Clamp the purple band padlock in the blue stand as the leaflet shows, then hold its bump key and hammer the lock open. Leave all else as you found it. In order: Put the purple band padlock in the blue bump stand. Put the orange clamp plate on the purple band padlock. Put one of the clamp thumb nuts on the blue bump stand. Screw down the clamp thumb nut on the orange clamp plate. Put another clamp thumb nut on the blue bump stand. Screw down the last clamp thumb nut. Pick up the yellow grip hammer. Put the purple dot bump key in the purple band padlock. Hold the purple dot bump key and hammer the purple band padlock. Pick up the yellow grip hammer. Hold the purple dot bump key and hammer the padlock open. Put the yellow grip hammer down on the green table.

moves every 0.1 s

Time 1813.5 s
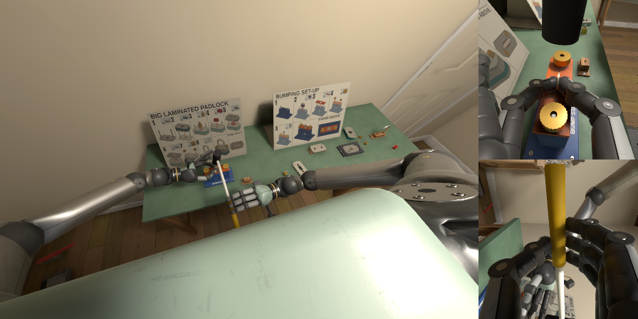C558 R495643291406500465504401490011t500485645i523515646m500514646r477514646e620588299 L472661337590530531531503405000t500507644i523418644m500494646r477413642e378595256 E484558

Rr500490497 L500500500500507500500
L500500500500507500500
hold
hold
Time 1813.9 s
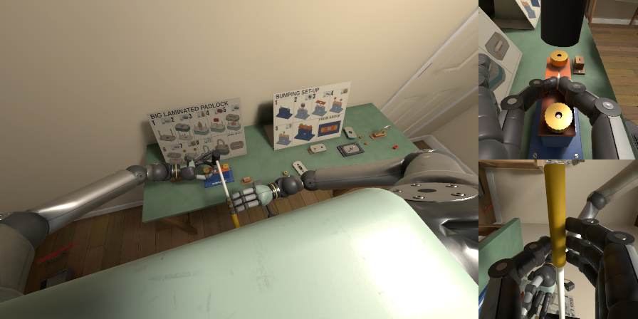C558 R495643290406500465504401490011t500485645i523515646m500514646r477514646e620588298 L472661337593530523523503403000t500507644i523418644m500494646r477413642e379593260 E484558

hold
R504482495507499502500
R504465492512500504500
R489460491514501505500
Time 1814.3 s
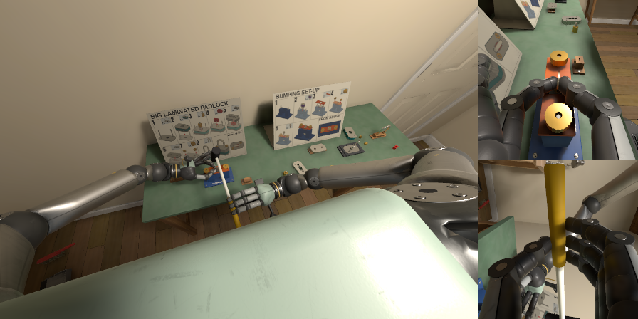C558 R496636289406500465506402482011t500485645i523515646m500514646r477514646e624583297 L472661337593531522523503403000t500507644i523418644m500494646r477413642e380593260 E484558

R474466491512501504500
R480480494507500502500
R495499498500500500500e496502504
R510537506488498497500e491512504
